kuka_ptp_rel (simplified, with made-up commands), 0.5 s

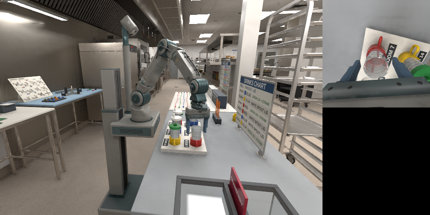R joints 21 29 -28 104 17 52 16, 425 -333 93, 0 0 -100, -96 -29 0, 79. Torso joints 500. Base. Camera 340 -1120 422, -11 96 -26, 99 12 0

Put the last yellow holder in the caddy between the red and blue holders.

PTP_REL {A1 -3.34, A2 -4.82, A3 -1.62, A4 -3.90, A5 -3.16, A6 8.53, A7 4.99}
